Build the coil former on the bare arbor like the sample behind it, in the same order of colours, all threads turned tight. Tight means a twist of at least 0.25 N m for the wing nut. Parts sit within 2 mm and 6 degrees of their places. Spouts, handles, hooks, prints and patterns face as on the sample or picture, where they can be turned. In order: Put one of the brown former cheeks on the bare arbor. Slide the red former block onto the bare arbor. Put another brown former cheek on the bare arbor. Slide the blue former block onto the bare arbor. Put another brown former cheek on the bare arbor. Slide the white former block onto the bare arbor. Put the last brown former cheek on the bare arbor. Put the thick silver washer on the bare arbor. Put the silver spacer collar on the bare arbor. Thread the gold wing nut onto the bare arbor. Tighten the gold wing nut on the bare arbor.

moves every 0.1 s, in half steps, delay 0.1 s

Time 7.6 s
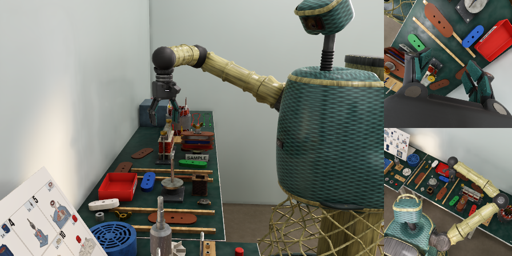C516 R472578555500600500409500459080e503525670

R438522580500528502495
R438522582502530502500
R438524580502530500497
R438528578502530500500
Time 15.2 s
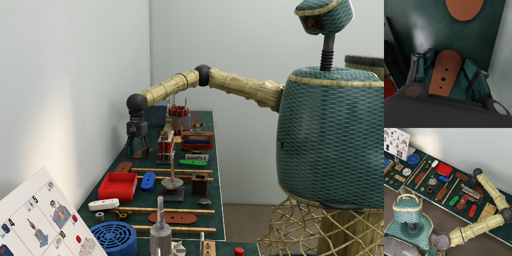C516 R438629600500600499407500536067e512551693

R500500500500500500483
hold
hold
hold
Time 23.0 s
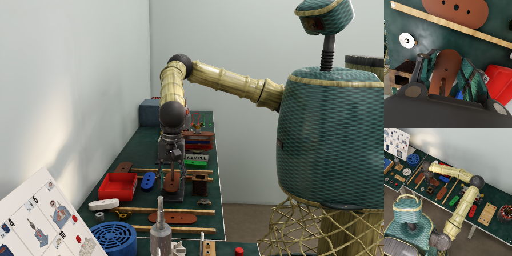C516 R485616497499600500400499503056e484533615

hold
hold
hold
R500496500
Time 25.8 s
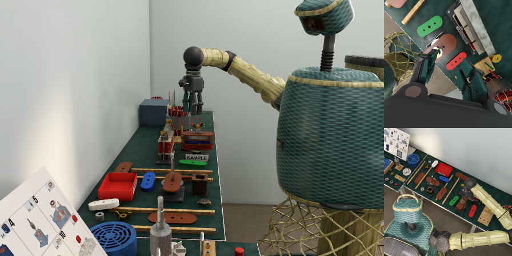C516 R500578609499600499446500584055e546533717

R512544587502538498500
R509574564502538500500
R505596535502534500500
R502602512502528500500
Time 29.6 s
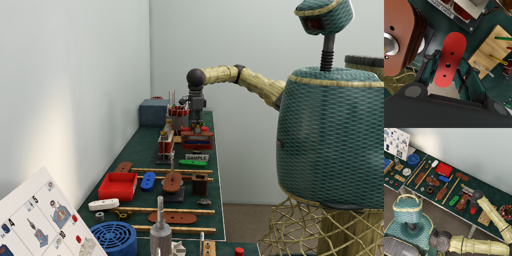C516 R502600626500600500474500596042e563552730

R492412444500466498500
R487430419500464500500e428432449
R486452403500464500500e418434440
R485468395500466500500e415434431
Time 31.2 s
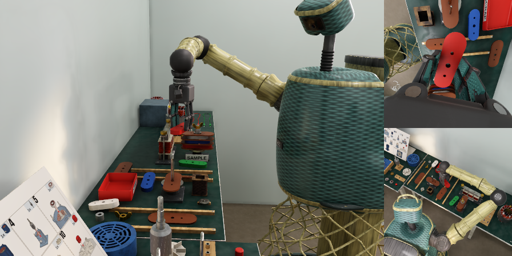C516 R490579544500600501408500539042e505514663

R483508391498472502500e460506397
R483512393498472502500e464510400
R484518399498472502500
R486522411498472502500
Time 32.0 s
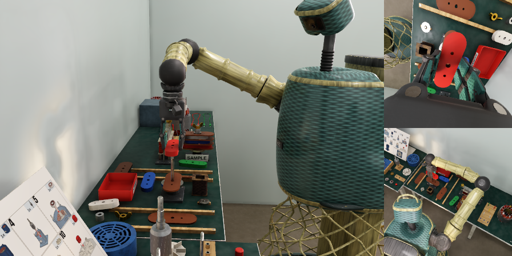C516 R485586507500600500400500502042e491517627

hold
R500500500
hold
R500502500
R500506500502500500500
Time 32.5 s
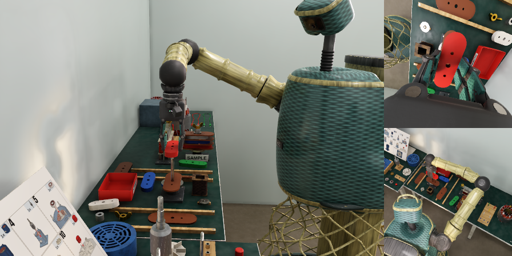C516 R485586507499600500400499502042e491518626

R500510500
R500510500
R502508500
R502508500
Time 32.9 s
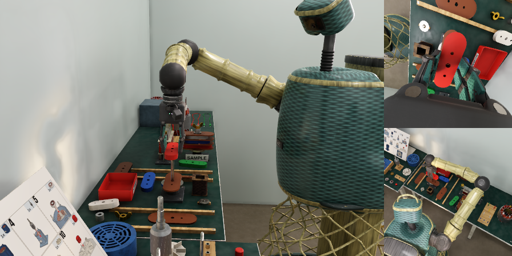C516 R485588507499600501400499502042e491518626

R500510500
R500510500
R500508500
R500508498
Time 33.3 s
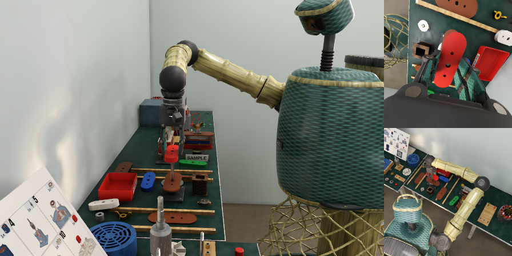C516 R485590507499600501400499502042e490519626

R500510498
R500510500
R502508500
R502508500
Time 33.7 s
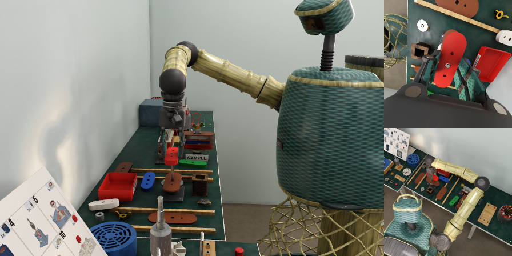C516 R485593507499600501400499502042e490520626

hold
hold
hold
R500510500
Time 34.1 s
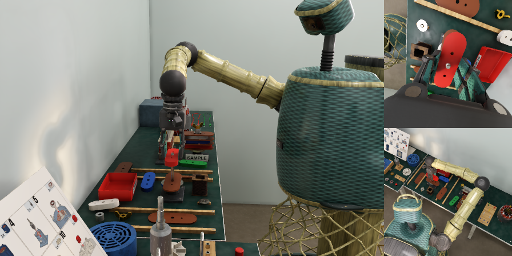C516 R485593507499600501400499502042e490520626

R500522500
R500528500
R500528500
R502538498
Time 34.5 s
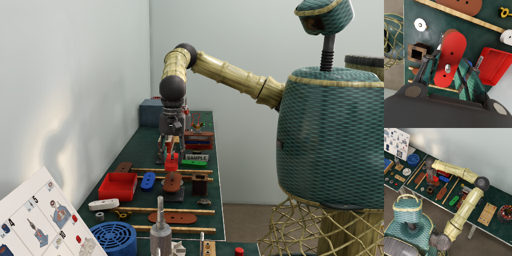C516 R485598507500600501400499502042e489522625

R502550498e488530498
R500554500
R500550500
R500534500
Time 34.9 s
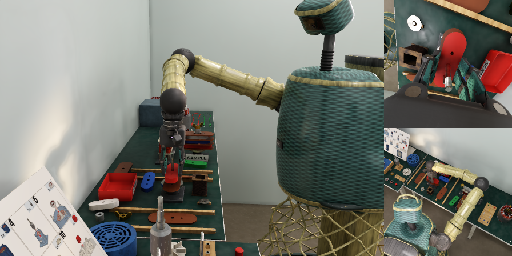C516 R485609507499600501400499502042e487528625

R502520500
R500510500
R500502500
hold
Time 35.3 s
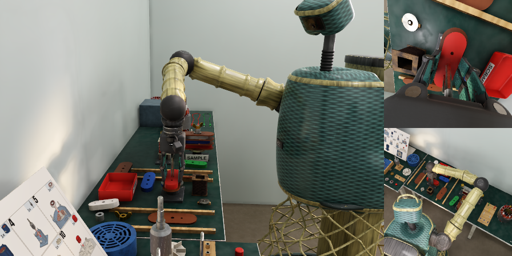C516 R485613507499600501400499502042e486530624

hold
R500500500500500500511
hold
hold
hold
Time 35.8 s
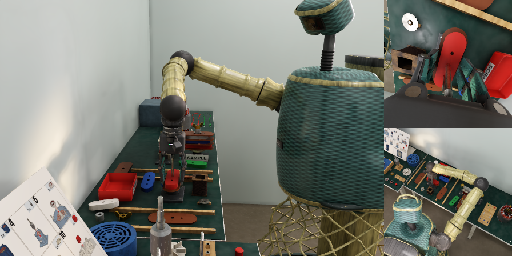C516 R485613507499600501400499502053e486530624

R500492500
R500480500
R502472488500490500500
R503476468500470500500
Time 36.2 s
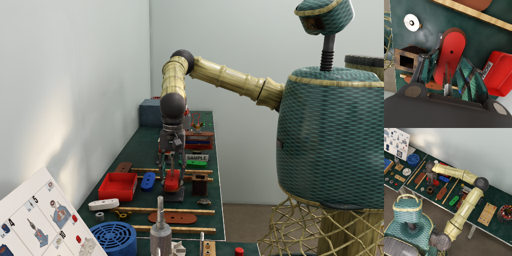C516 R485610507499600501400499501053e486529624

R503484450500456500500
R504492442500448500500
R506494442500444500500
R507494440500444500500
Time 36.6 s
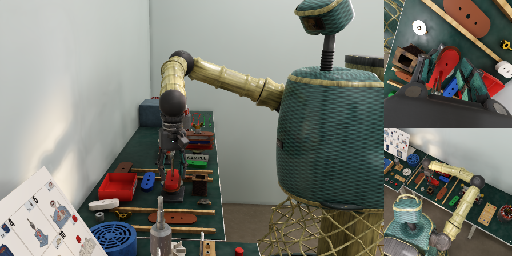C516 R485607497499600501404500472053e485530616

R505496440500444500495
R505498440500444500500e494528447
R504498442498444500490e495526449
R504500446498444500500e499518451
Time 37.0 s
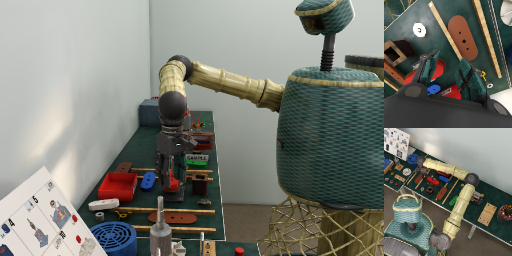C516 R486606483500600501428500430044e484534604

R503504450500444500490e499522451
R505508452500444500500e500522458
R504520460498446500500e499524464
R502534474498446500500e495534475
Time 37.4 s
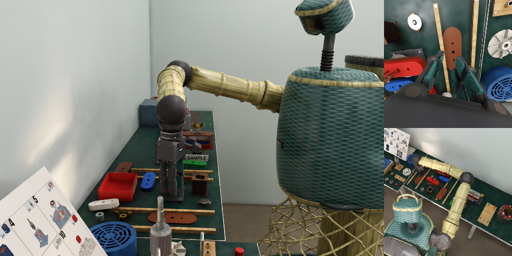C516 R487608472500600500463500407028e484539593

R502548486500452500500
R501562496500464500500
R500560500500476502497
R502546502500490502497
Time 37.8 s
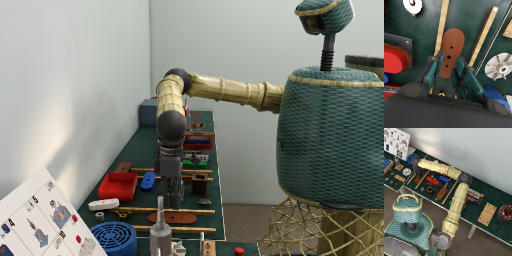C516 R487617469501600500493500400028e483546589

R502526500498498500500
hold
R500502500500500500500
hold
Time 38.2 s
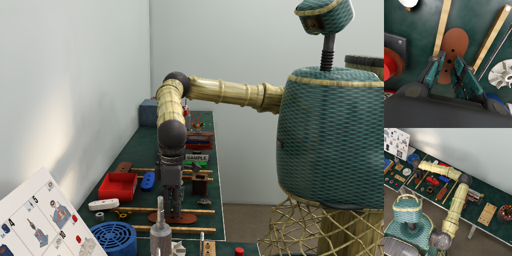C516 R487624469500600499498499400025e482550589

R500500500
hold
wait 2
R501506494
R502512488
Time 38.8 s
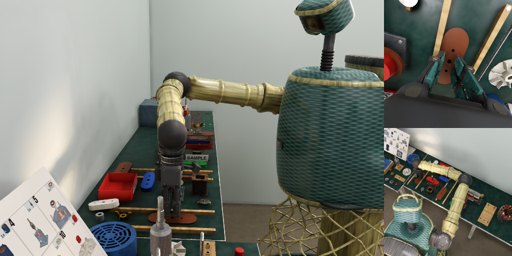C516 R487624469500600500498500400025e482550589

R503514490
R503510496
R500508502
R500506500
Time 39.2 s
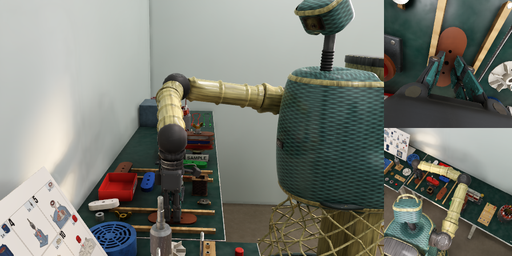C516 R487627468500600500498500400025e482552587

R501504496
R499504492
R500504486500498500500
R501504482
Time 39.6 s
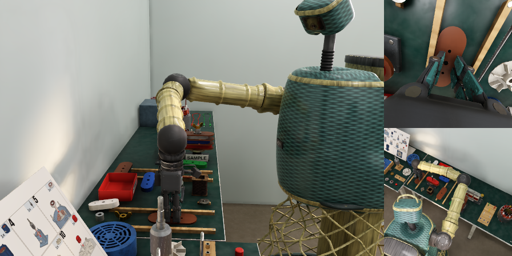C516 R487627467500600500498500400025e482552586

R500504484500498500500
R500502486
R499500492
R501494496498500500511
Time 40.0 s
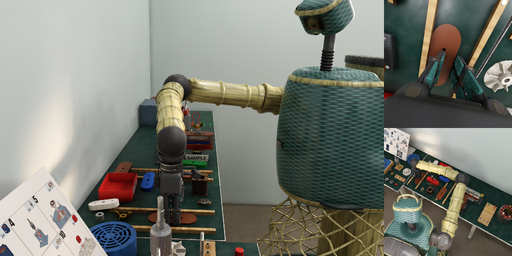C516 R487627464500600501499501400025e483552583

R500488500
R499486504500500500535
R499490504
R502494502
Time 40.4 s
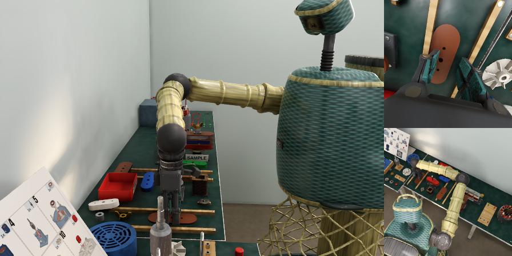C516 R487625464500600500499500400059e483551583

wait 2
R500500500
hold
R498500500500500500493
R492498501
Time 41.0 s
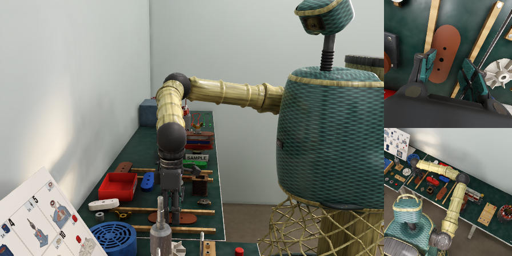C516 R487625464500600500499500400061e483551584

R479498505500500500479
R460498508
R444498510500502502488
R432500510
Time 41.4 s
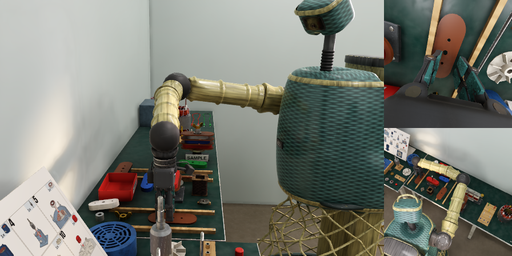C516 R481624466500600500499500400034e483551585

R428500510
R434502509
R445502506
R465508503
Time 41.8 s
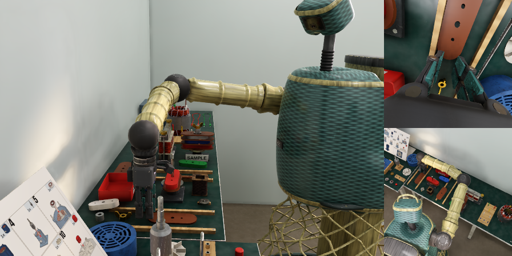C516 R466625468500600500498500400030e482552586

R482514501
R492516499
R500514498
R510508499
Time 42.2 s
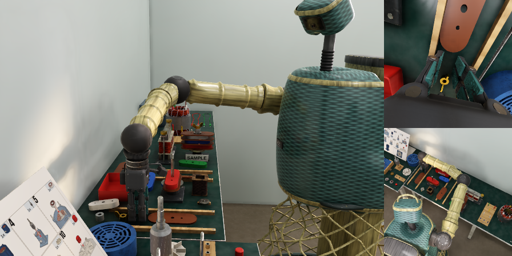C516 R462628468500600500498500400030e482554586

R518502501
R530500500e499504508
R545500498
R555500498
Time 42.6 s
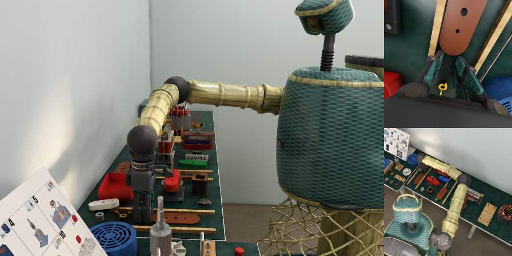C516 R467628468499600500498500400030e482555586

R559500498
R561500501
R559500500
R559498498
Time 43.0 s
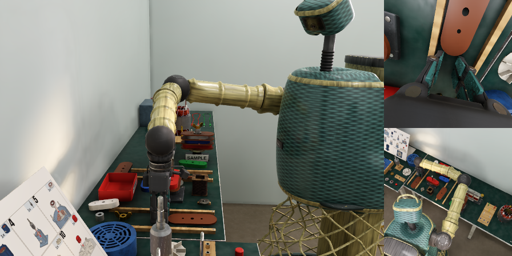C516 R478628468499600500498500400030e482553587

R557498498
R547500499
R532498501
R516492500
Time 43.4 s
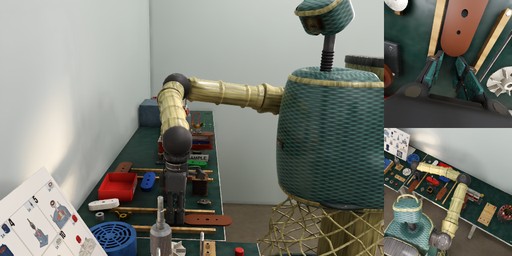C516 R490628467499600500498500400030e482552586

R506486499
R508484499
R522482499500500498516
R546486501
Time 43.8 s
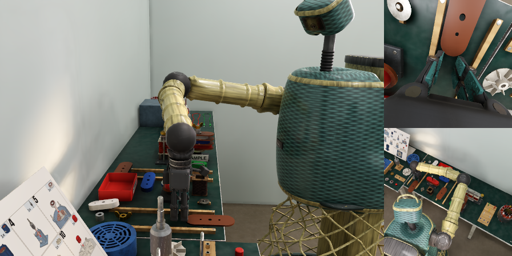C516 R494625467500600500498500400030e483550586

R570492502500500500532
R589498503
R595500501500500500508e505494482
R593504501e505498477
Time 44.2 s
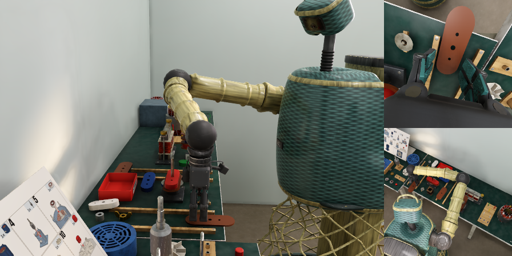C516 R510624468499600500498500400066e483547584

R583506500e505498477
R561504501e505500480
R538502501
R518502501
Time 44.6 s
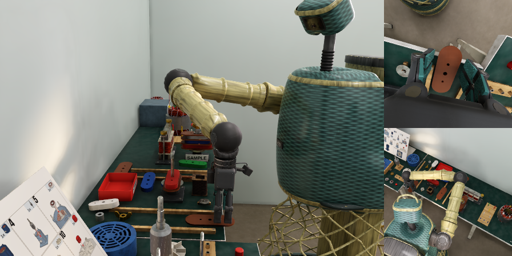C516 R525625468499600500498500400068e485546579

hold
hold
hold
R500504498
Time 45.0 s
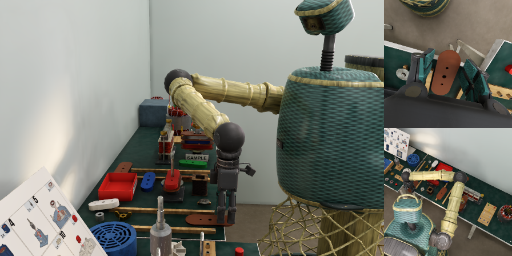C516 R527625468500600500498500400068e485546579

R503510496500498500500
R503514496
R500514498
R500512498
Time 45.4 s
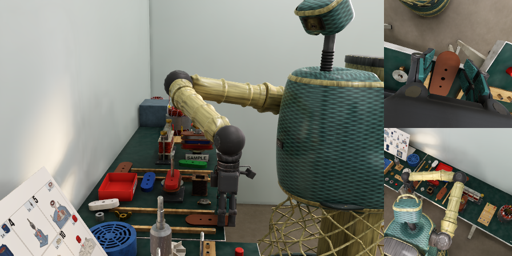C516 R527627467500600500499500400068e485548578

R500510500
R500506500
hold
R500500500498500498483
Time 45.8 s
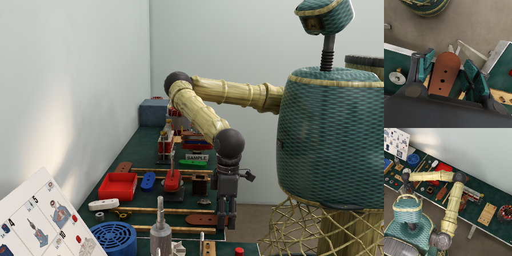C516 R527629467500600500499500400068e485549577

hold
R500500500500500500500
hold
hold
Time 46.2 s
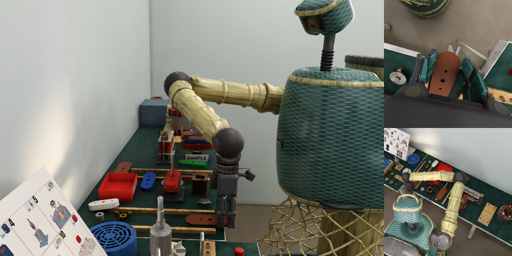C516 R527629467500600500499500400056e485549578

R500502500500500500492
hold
hold
R500490500
R500472500500502500500
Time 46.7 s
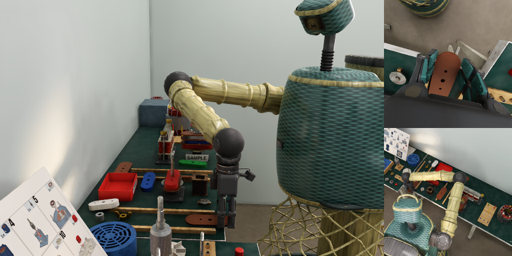C516 R527629467500600500499500400056e485549578

R500442500500512500500
R502418498500524500500
R502404500500536500500
R498396500500546500500
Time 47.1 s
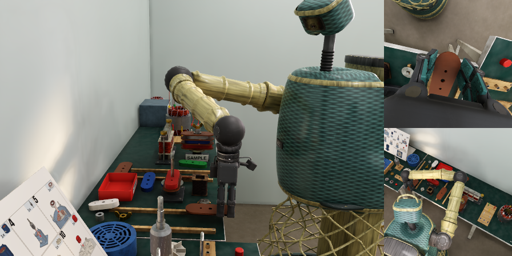C516 R527618467500600500489500401056e486542579

R489398506500552500500
R478408515500554500500e512444526
R460424525500556500500
R445440534500556500500
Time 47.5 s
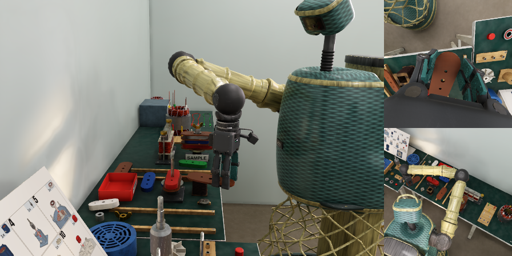C516 R525596469500600499453499412056e489528584

R433452543500554500500
R424462552502554500500
R415472557502554500500
R411482558500552500500
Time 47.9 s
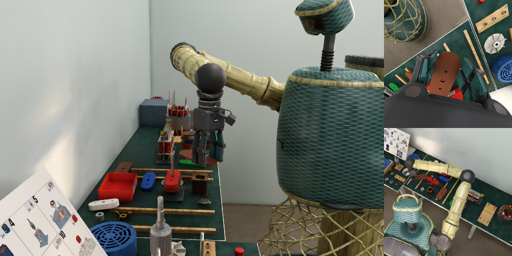C516 R511585478500600499421500439056e490520597

R413490556500552500500
R420498553502554500500
R433510543502550502500
R449522533502544502500
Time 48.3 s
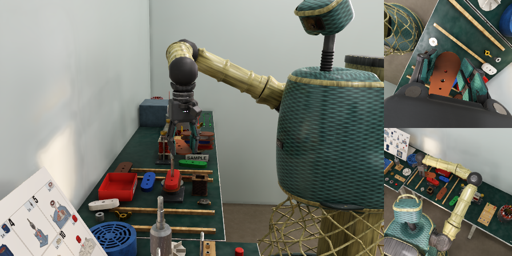C516 R492582490501600500403500475056e490517611

R471524520500532502500e497508520
R487522508500520500500
R496514501500510500500
hold
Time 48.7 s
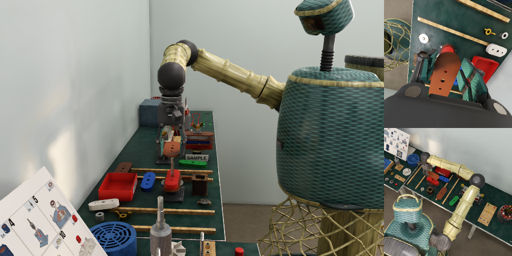C516 R484587495500600500400500501056e490519615

hold
hold
R502500500
R502504500
R500508500
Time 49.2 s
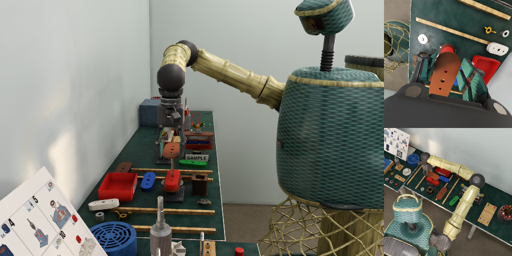C516 R484588495500600500400500502056e490519615

R500510500
R500510500
R502510500
R502510500
